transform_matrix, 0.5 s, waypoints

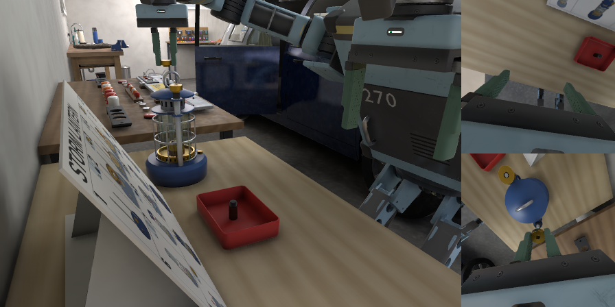R 557 -314 275, 0 0 -100, 91 -43 0, 25. L 476 242 238, 0 0 -100, 0 -100 0, 110. Base. Camera 808 465 349, -45 -82 -36, -88 48 0
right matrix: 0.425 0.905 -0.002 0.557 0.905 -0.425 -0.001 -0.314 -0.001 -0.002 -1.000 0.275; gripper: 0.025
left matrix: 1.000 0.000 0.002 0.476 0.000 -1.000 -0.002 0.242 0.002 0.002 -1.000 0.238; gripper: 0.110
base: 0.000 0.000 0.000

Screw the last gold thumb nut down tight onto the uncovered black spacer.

right matrix: 0.425 0.905 -0.004 0.558 0.905 -0.425 -0.001 -0.314 -0.002 -0.003 -1.000 0.248; gripper: 0.000
